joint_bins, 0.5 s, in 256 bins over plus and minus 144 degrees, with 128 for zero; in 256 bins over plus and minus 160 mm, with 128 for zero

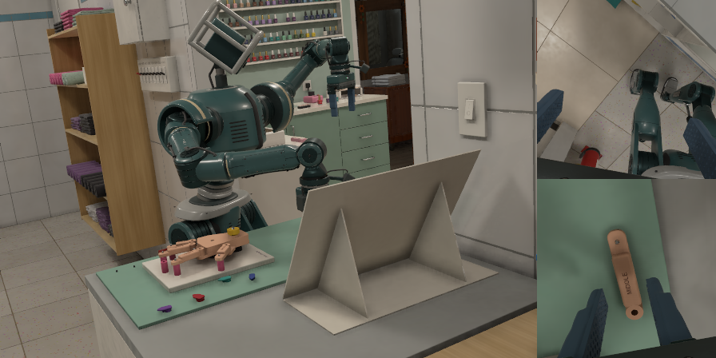R joints 74 44 -68 69 -104 96 139, 563 -337 62, 0 -1 -100, 90 -45 0, 37. L joints -9 121 36 124 -51 92 -133, 307 281 278, 0 0 -100, 0 -100 0, 110. Torso joints 386. Base. Camera 1291 -1471 529, -59 78 -22, 81 58 -11

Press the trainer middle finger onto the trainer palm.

127 128 128 128 128 127 128 85 128 128 128 128 128 128 128 255 128 128 128 128
